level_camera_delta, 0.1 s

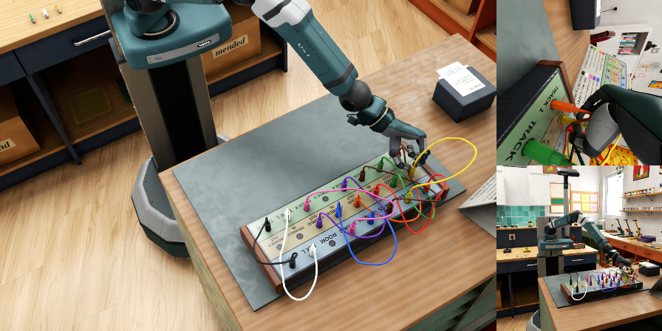R 326 1060 723, 17 67 -72, 97 0 23, 1, tips 15 33 109, 19 54 108, 7 45 63. Base. Camera 1147, -6 81 58, 100 7 0

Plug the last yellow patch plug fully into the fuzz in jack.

R500505499500500500499t502504494i500503496m500499508 B500500500
